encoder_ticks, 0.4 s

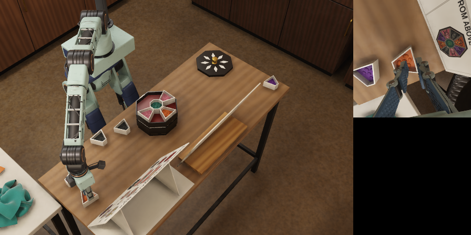R joints 47 70 -1 43 2 68 -127, 495 -498 74, 0 2 -100, 98 -18 0, 20. Torso joints 412. Base. Camera 1229 -830 1479, -41 47 -78, 75 66 1
2581,2841,2036,2540,2066,2820,600,20,412,0,0,2048

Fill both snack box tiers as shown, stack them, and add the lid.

2580,2884,2038,2503,2065,2814,603,20,412,0,0,2048
